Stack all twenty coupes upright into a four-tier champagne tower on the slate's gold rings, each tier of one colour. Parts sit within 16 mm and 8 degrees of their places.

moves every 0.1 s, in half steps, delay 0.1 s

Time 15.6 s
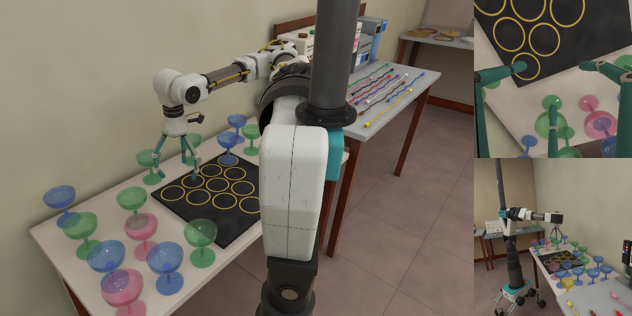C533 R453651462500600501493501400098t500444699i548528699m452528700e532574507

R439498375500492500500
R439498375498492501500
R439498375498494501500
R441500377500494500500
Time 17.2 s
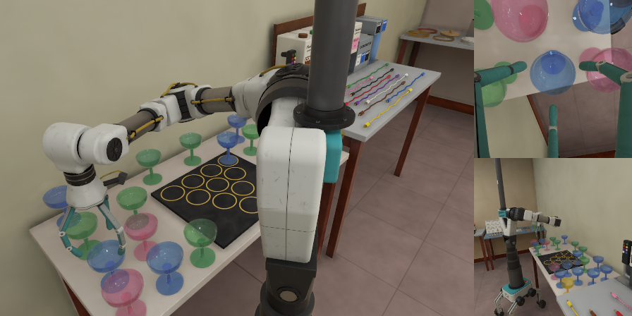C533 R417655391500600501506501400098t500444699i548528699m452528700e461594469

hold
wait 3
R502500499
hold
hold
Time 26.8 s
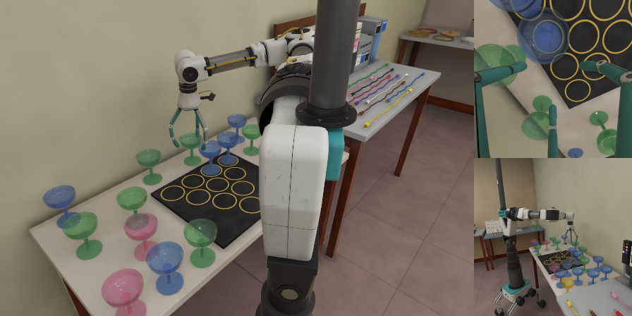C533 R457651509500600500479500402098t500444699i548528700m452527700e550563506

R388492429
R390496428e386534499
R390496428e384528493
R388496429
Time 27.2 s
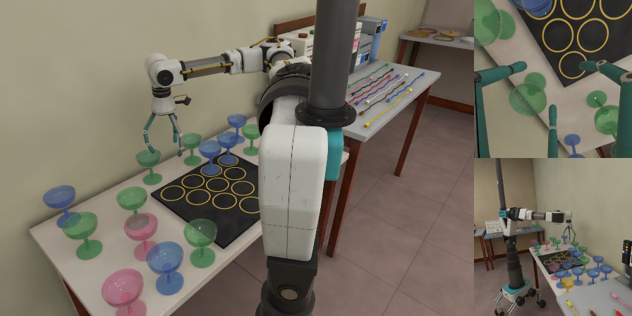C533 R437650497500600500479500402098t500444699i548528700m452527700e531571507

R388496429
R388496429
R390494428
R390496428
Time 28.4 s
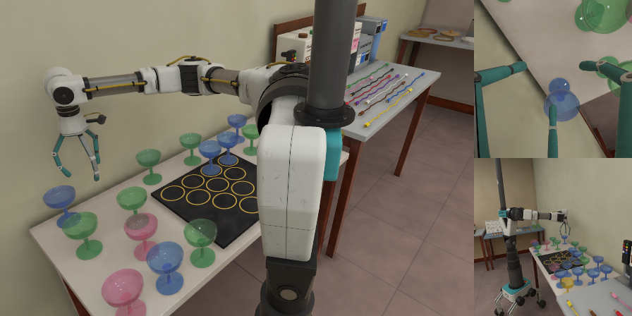C533 R378650461501600500479500402098t500444699i548528700m452527700e470579483

R404510438
R426518450
R449522464
R474516481
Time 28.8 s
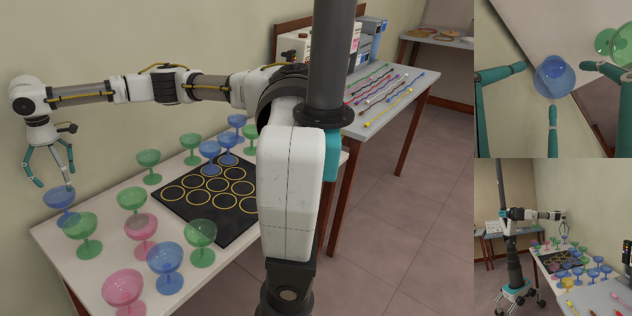C533 R363652452501600500479500402098t500444699i548528700m452527700e454579466

hold
hold
hold
hold
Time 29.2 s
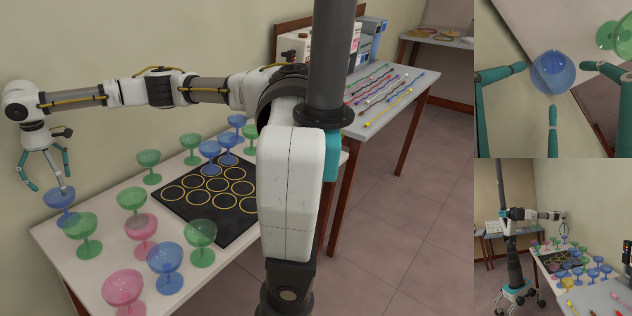C533 R359655450500600500479500402098t500444699i548528700m452527700e451580461

hold
hold
R503498498
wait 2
R503508498t500494500i505502500m495503500
R502518496t500492500i507504500m493504500
R502532496
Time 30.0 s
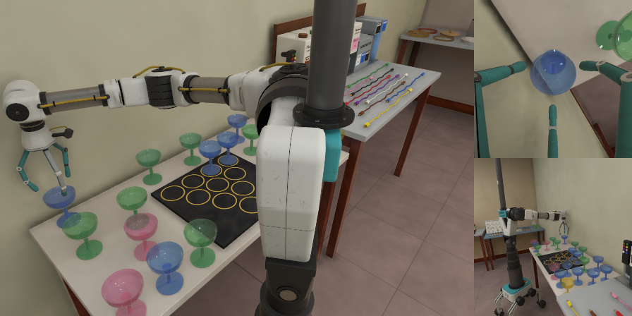C533 R359655450500600500479500402100t500443699i549528700m451528700e452580462

R501538497m497502500
R503538498
R503532498
R503520498
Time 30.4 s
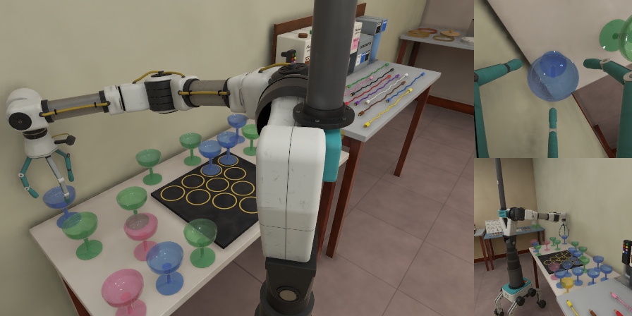C533 R359661450500600500479500402114t500437699i555532700m445531700e452583460

hold
hold
hold
R502498499t500503500i498499500m502499500
R502502499t500509500i493496500m507496500
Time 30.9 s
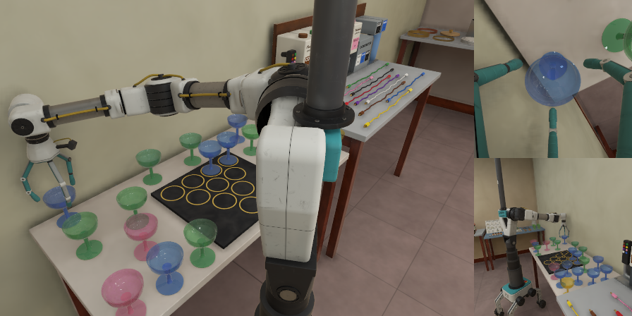C533 R360664450500600500479500402114t500437699i555532700m445531700e452585460

Rt500512500i490494500m510494500
R502502496t500512500i490494500m510494500
R502498496t500510500i490494500m510494500
R502492496t500504500i495497500m505497500
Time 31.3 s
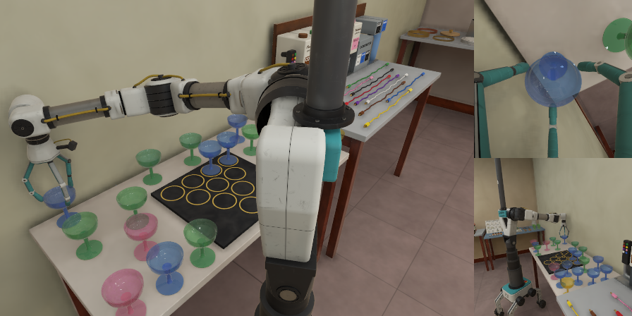C533 R359665450500600500479500402089t500450699i544526700m456525700e452585460

R504472500t500506499i493496499m507496499
R511452502
R530434514e521472544
R556428524
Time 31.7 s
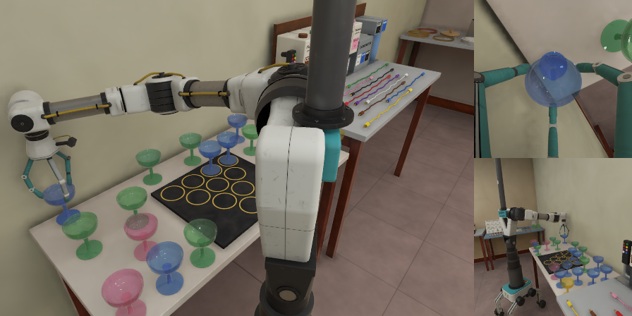C533 R360661450500600500479500402085t500452699i542524699m457525699e452584461

R582432540t500504500
R602438549
R614446556
R617452558
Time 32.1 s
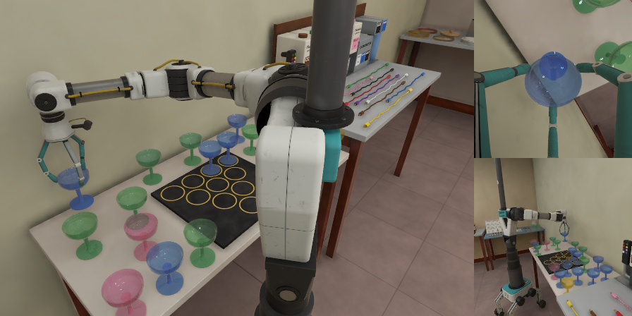C533 R374650457499600501479501402085t500452699i542524699m457525699e463580476

R617458558
R617462558e606478577
R620464559
R620464559
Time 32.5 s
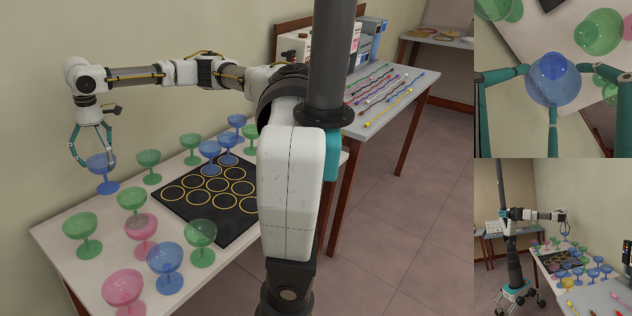C533 R394643468499600501479500402085t500452699i542524699m457525699e481578492

R620462559
R619462557
R617462558
R619464557
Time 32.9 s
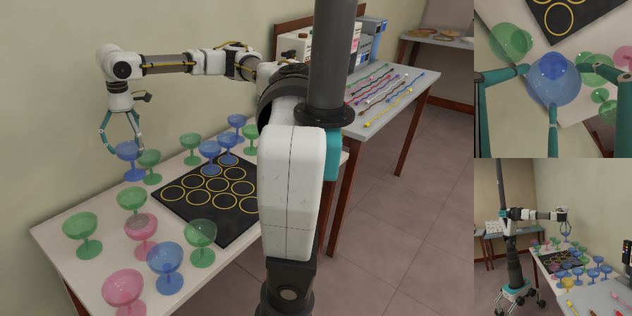C533 R415637479499600501479500402085t500452699i542524699m457525699e501574502

R619468560
R620474559
R620488559
R617506558
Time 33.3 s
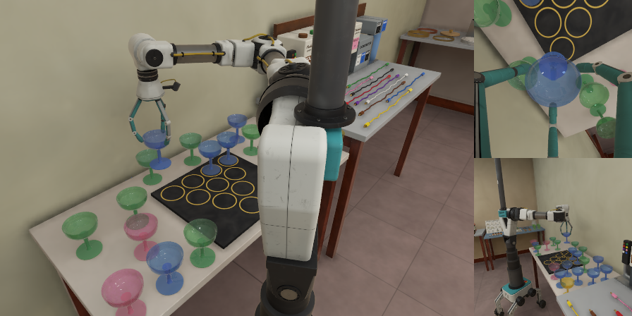C533 R436633489499600500479500402085t500452699i542524699m457525699e523569507

R606534551
R590558545m506495500
R565582532
R544592521
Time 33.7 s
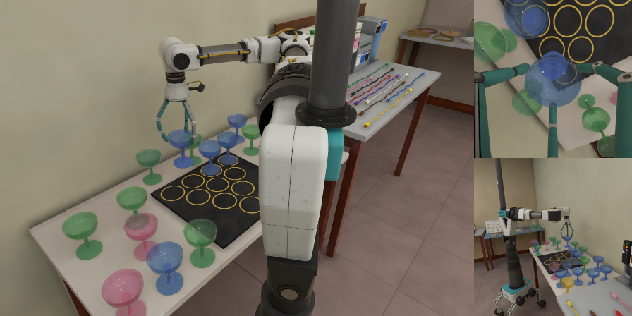C533 R453640498499600500479500402085t500452699i542524699m457524700e543565507

R524588508
R514568503
R504540500500500500500
hold
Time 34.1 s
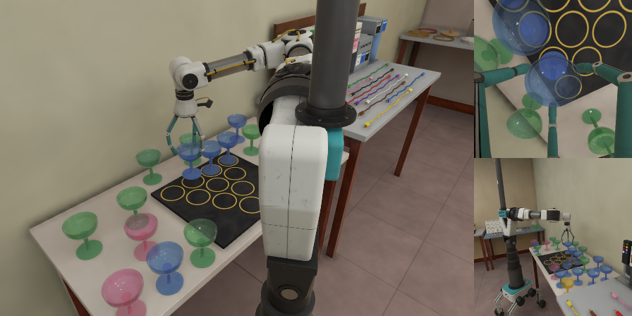C533 R458653501500600500479500402085t500452699i542524699m457524700e548565506

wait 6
R501494497
hold
hold
R501496497
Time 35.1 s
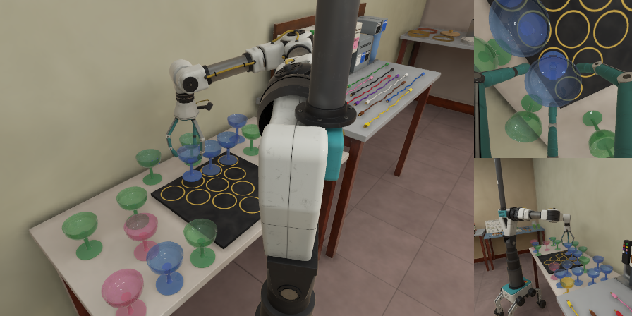C533 R458656501500600500479500402085t500452699i542524699m457524700e548565507

hold
R501498497
R501510497
R502522499
R502530499t500505500i495496500m507496499
R502528499
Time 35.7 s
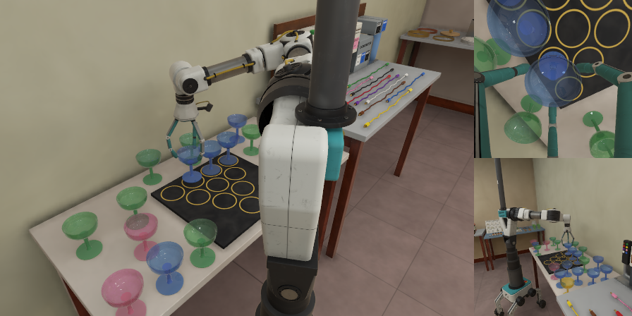C533 R457658501500600500479500402085t500452699i542524699m457524700e547565507

hold
R502506496
hold
hold
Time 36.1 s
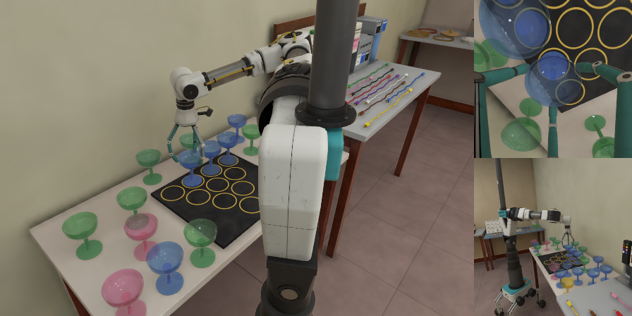C533 R457662501500600500479500402085t500452699i543524700m458524700e546566507

hold
R501498497t500504500i496498500m504497500
Rt500501500i499499500m501499500
Rt500499500i501500500m499500500
Rt500498500i501501500m499501500
R502494499t500498500i502501500m498501500
R502490499t500497500i502501500m498501500
R502476499t500494500i505503500m495503500
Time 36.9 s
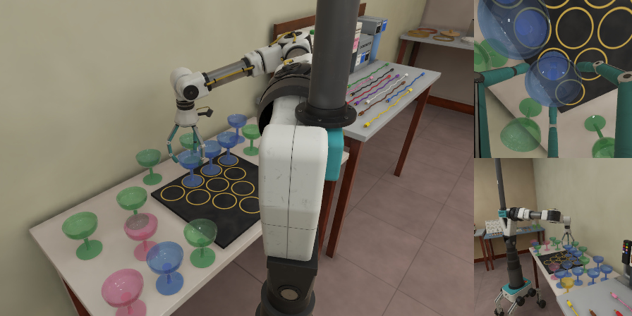C533 R457662501500600500479500402088t500450700i544525700m456525700e546566507

R503464501
R505454518i502502500
R509452540
R512458571
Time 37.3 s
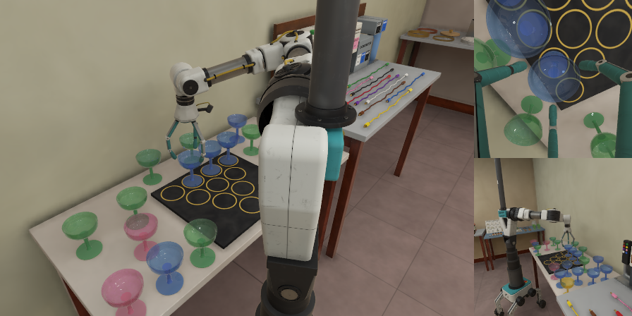C533 R458657502500600500479500402099t500444700i549527700m452528700e548565507

R514466593
R518476610
R519482619
R521490622
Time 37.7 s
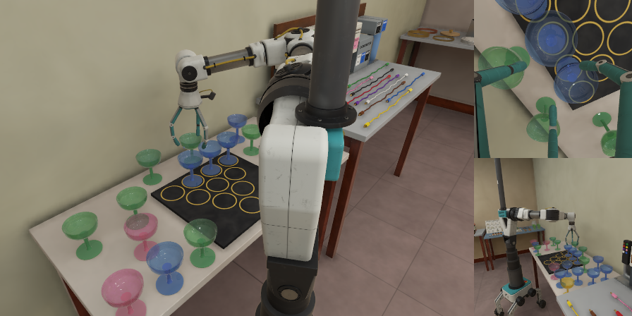C533 R460651516500600500479500402099t500444700i548528700m451528700e550563506

R519494623
R518498621
R520498620
R520500613
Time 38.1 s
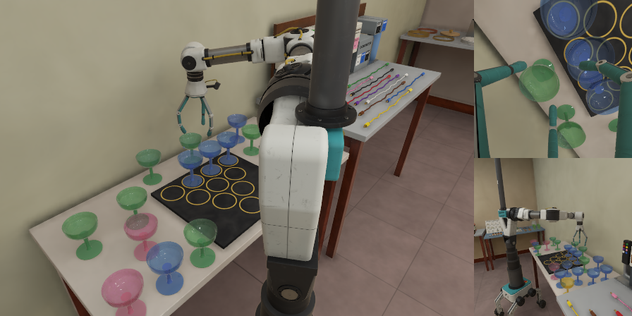C533 R463651538500600499479499402099t500444700i548528700m451528700e549564506

R518502602503498501500
R514506581
R510508560
R507506533
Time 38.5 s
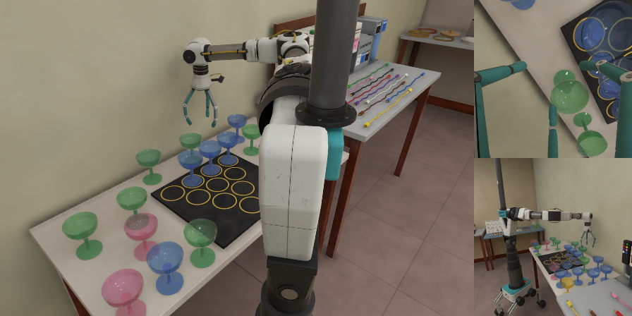C533 R466652557500600499479499402099t500444700i548528700m451528700e543566507

hold
hold
hold
hold
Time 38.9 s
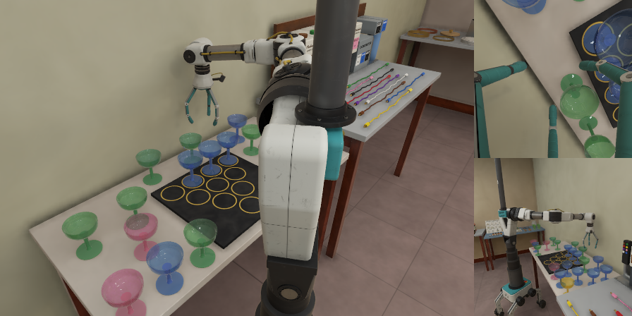C533 R466653562500600500480500402099t500444700i548528700m451528700e542567507

B495494500
B486484500
B475472500
R509502506 B467462500
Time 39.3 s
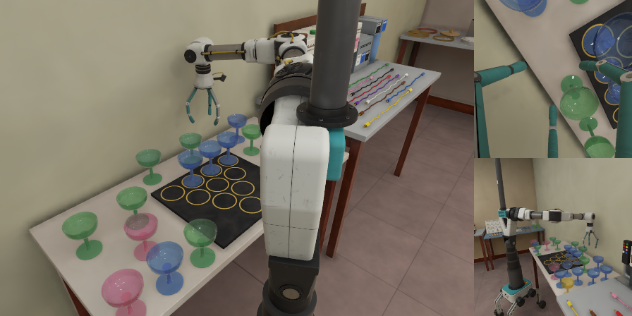C533 R468652562500600501480501402099t500444700i548528700m451528700e545567509

B462456501
B461454501
B462457500
B466463500
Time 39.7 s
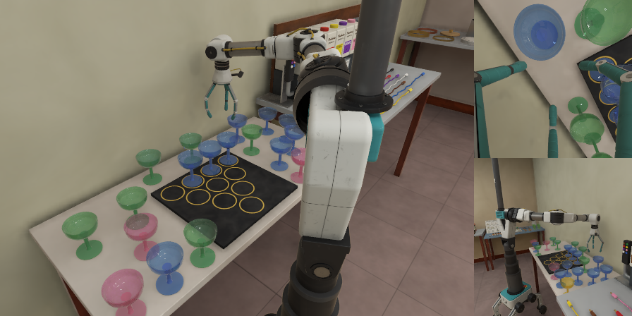C533 R488653578500600500480500402099t500444700i548528700m451528700e562568523

B473471500
B483482500
hold
hold
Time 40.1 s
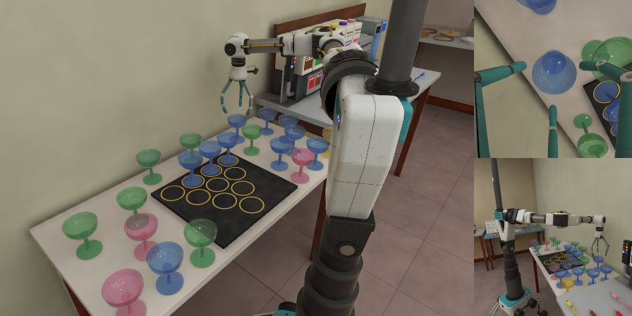C533 R501653588500600500480500402099t500444700i548528700m451528700e577567533

hold
hold
hold
hold
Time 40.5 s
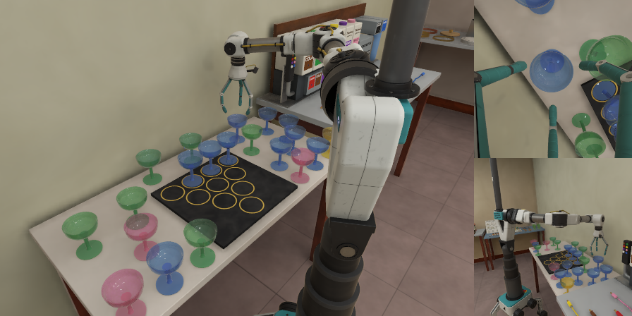C533 R501652586500600501480501402099t500444700i548528700m451528700e578567533

hold
hold
hold
hold
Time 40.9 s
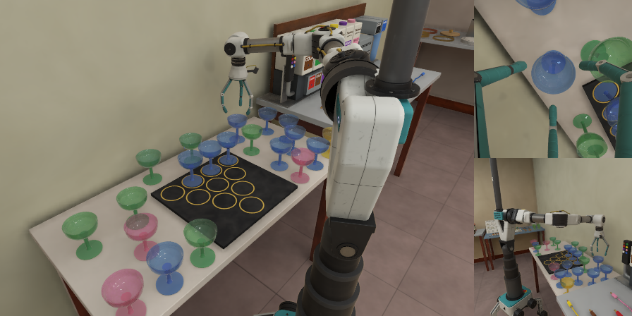C533 R502653587500600500480500402099t500444700i548528700m451528700e577567533

R498508494t500497500i503502500m497502500
R497522492t500492500i507504500m493504500
R497538492
R498546494
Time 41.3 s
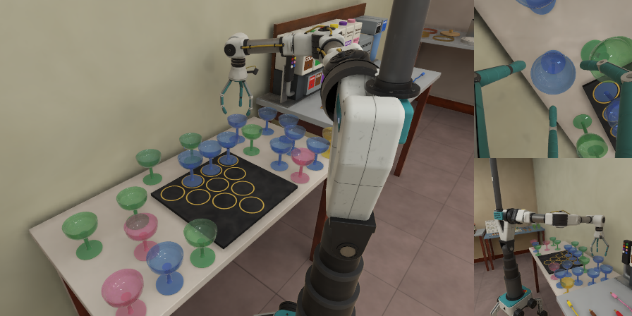C533 R501654587500600500480500402106t500441700i551529700m449530700e577568533

R500546496
R501540497
R501524497
R501510497
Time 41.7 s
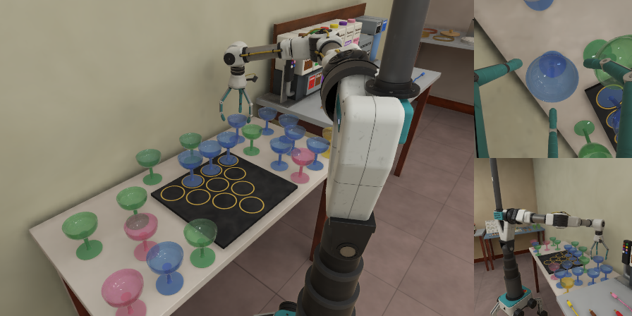C533 R501663587500600500480500402115t500436700i555532700m445532700e575570533

hold
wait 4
R503496498
hold
hold
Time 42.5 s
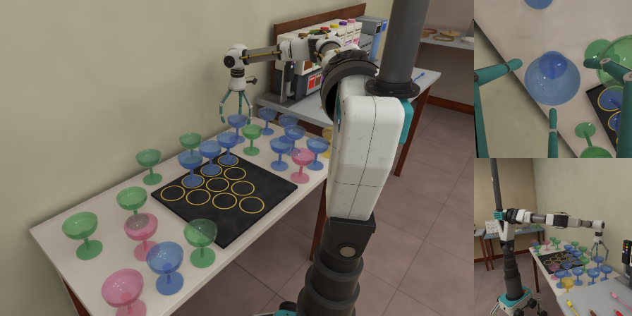C533 R501664587500600500480500402115t500436700i555532700m445532700e575570533

hold
R502498499t500503500i498499500m502499500
R502500499t500508500i493496500m507496500
Rt500512500i490494500m510494500
R502500496t500512500i490494500m510494500
Rt500511500i490494500m510494500
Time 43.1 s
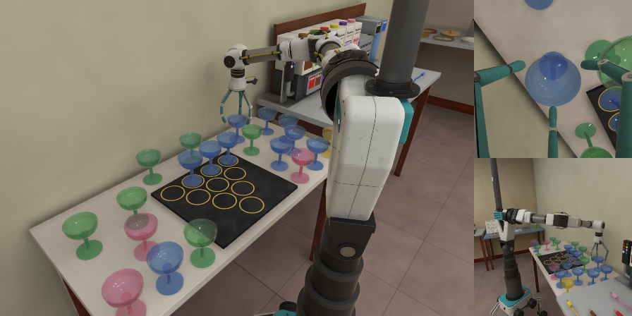C533 R501665587500600500480500402100t500444700i549528700m451528700e575570533

R502492496t500504500i495497500m505497500
R501472497t500505499i493496499m507496499
R501446497
R501410497t500507499i493496499m508495499
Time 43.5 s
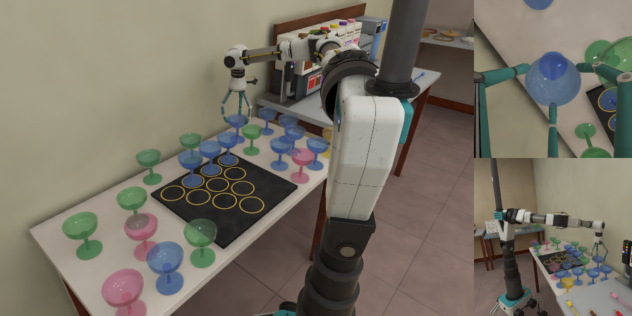C533 R501665587500600500480500402086t500451700i542524700m457525700e575570533

R501384494t500506500
R499370491
R495372484
R484390467
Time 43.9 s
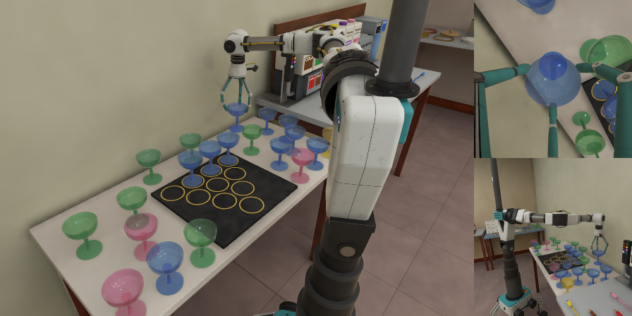C533 R501647587500600500480500402084t500452699i542524699m457525699e578567533

R473412446
R456440419
R445462398
R436478384
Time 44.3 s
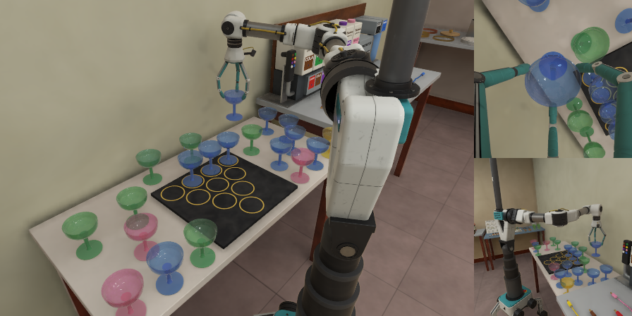C533 R497631579500600501479501402084t500452699i542524699m457525699e578565533

R434484378
R433484376
R433484376
R433484376e453510501
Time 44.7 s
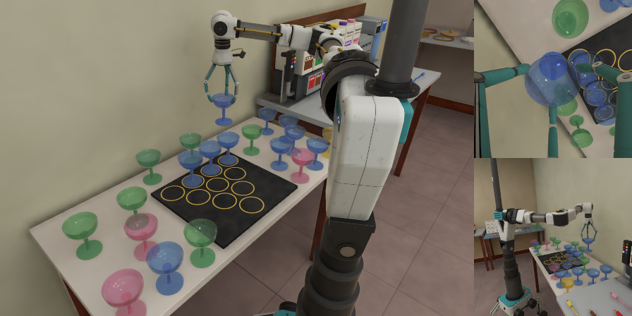C533 R485629559500600501480501402084t500452699i542524699m457525699e574566533

R433486376
R433484376
R433486376
R433486376
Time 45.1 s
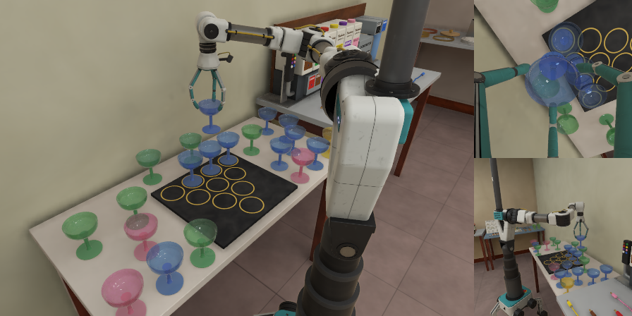C533 R473627538500600501480501402084t500452699i542524699m457525699e564568533

R433486376498502501500
R434484378
R434484378e412510480
R434484378
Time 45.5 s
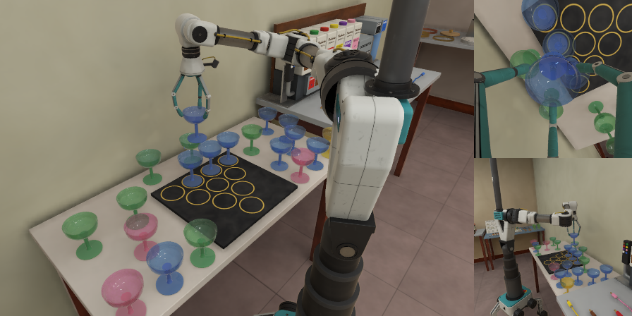C533 R461625517500600500479500402084t500452699i542524699m457525699e550572532

R434486378
R437490382
R439498389e416500465
R451520408e437496471
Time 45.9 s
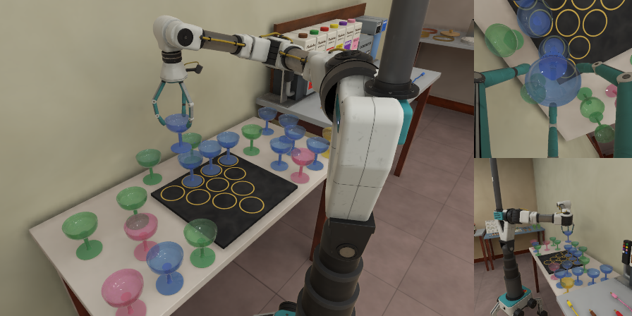C533 R449623497500600500479500402084t500452699i542524699m457525699e533574527

R464544428e454504477
R478578455e480526487
R489602476e498540494
R496616490
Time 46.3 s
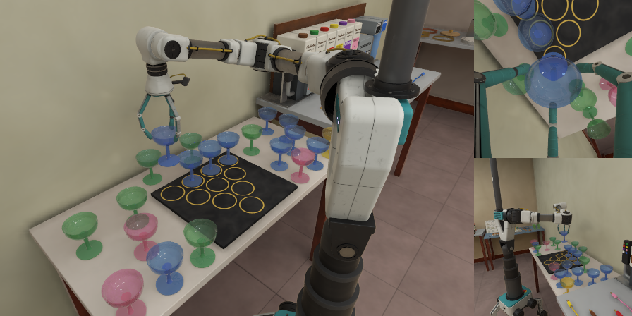C533 R441630483500600500479500402083t500453699i542524699m458524699e523574522

R501614497
R503598498
R503574498
R502542496
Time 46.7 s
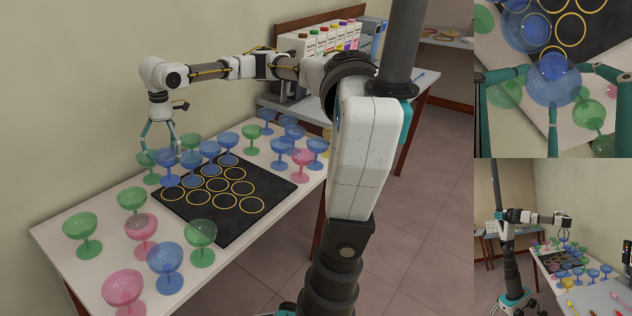C533 R441650482500600500479500402083t500453699i542524699m458524699e524582521

R502516496
hold
hold
R502508499
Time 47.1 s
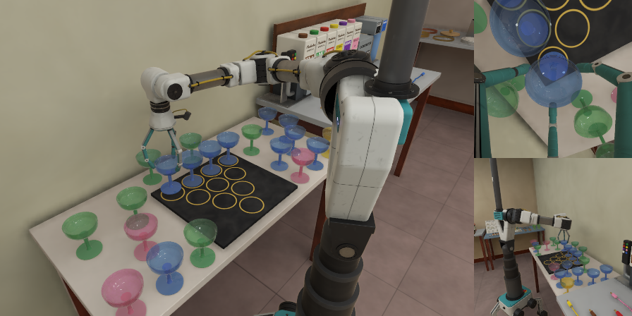C533 R441656482500600500479500402083t500453699i542524699m458524699e524585521

R500522500
R500532500
R501530497
R502518499
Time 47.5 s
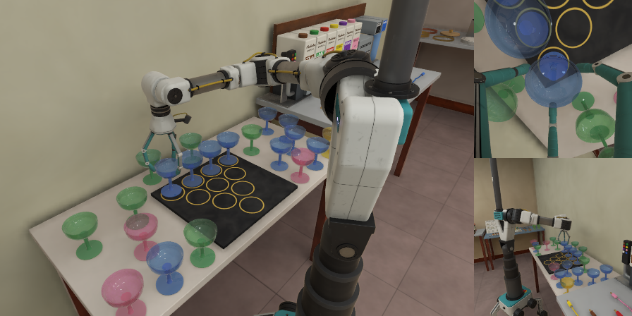C533 R441660482500600500479500402083t500453699i542524699m458524699e525586520

hold
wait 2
R502498496t500504500i495497500m506498500
R502500496t500501500i498499500m502499500
Rt500499500i501500500m499500500
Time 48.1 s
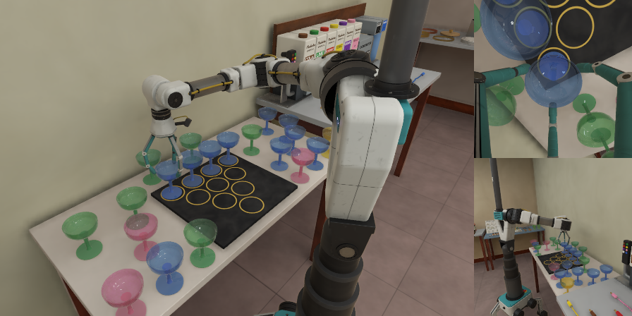C533 R441662483500600500479500402083t500453699i542524699m458524699e525587520

R501496497t500498500i501501500m499500500
R502494499t500498500i502501500m498501500
R502488499t500497500i502501500m498501500
R502474496t500494500i504502500m495503500
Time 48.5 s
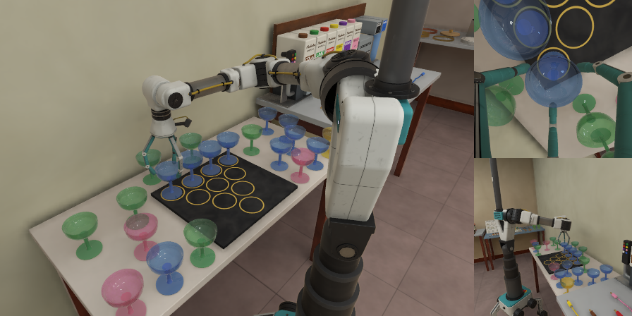C533 R441662482500600500479500402087t500451700i544525700m456525700e525588520

R504458491t500494500i505503500
R505446471i503502500
R510444444t500498500
R514452410e470488486
